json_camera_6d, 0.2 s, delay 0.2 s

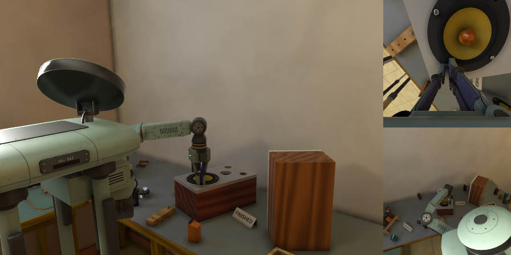R 38 234 1429, 3 98 21, 93 -10 34, 6. Base. Camera 701, -3 -98 -21
{"arm": {"position": [0.038, 0.234, 1.429], "rotation": [-0.354, -0.186, 0.916, 0.935, -0.100, 0.341], "gripper": 0.006}, "base": [0.000, 0.000, 0.000]}

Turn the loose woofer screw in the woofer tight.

{"arm": {"position": [0.036, 0.234, 1.429], "rotation": [-0.052, -0.208, 0.977, 0.998, -0.038, 0.045], "gripper": 0.000}, "base": [0.000, 0.000, 0.000]}
